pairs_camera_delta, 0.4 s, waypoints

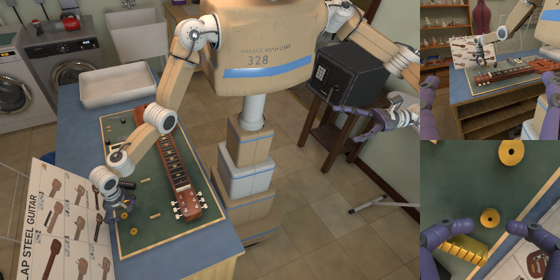R -330 286 930, 1 70 72, -61 57 -55, 35, tips 0 -26 130, 0 25 130. L 436 -54 773, -100 9 2, -5 -72 70, 126, tips 0 75 146, 0 -74 147. Base. Camera 888, -1 -70 -71

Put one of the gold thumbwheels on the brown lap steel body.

R: position x=+0 y=+7 z=+8 rotation rx=-0.2 ry=-0.1 rz=+0.0 grip=+1 thumb thumb_x=+0 thumb_y=+0 thumb_z=+0 index index_x=+0 index_y=+0 index_z=+0 | L: position x=+0 y=+0 z=+0 rotation rx=+0.0 ry=+0.0 rz=+0.0
